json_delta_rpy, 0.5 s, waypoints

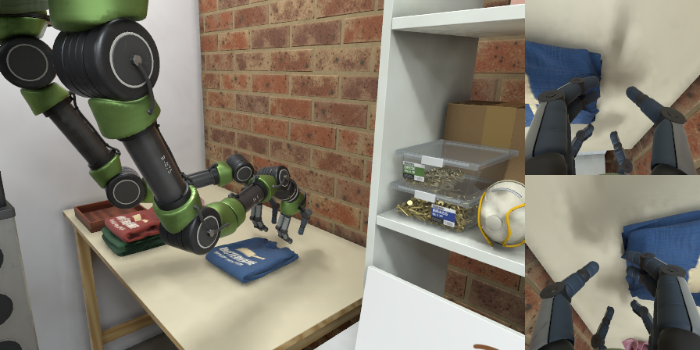R 684 -85 70, 17 10 -98, -98 12 -16, 38, tips 0 -28 146, 12 27 147, -12 27 147. L 687 36 69, 16 -13 -98, 99 8 15, 38, tips 0 28 145, 12 -27 146, -12 -27 147. Base. Camera -179 -847 587, 66 70 -27, 72 -69 0

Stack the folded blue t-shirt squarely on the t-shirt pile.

{"right": {"position": {"x": -27.7, "y": -11.4, "z": 6.6}, "rotation": {"roll": -3.8, "pitch": 7.7, "yaw": -3.3}, "thumb": {"thumb_x": 0.0, "thumb_y": 0.4, "thumb_z": -0.1}, "index": {"index_x": 0.0, "index_y": 0.0, "index_z": -0.1}, "middle": {"middle_x": 0.0, "middle_y": 0.1, "middle_z": -0.1}}, "left": {"position": {"x": -27.1, "y": 12.1, "z": 7.5}, "rotation": {"roll": 5.1, "pitch": 7.3, "yaw": 3.8}, "thumb": {"thumb_x": 0.0, "thumb_y": 0.1, "thumb_z": 0.0}, "index": {"index_x": 0.0, "index_y": -0.1, "index_z": -0.1}, "middle": {"middle_x": 0.0, "middle_y": -0.3, "middle_z": -0.1}}}
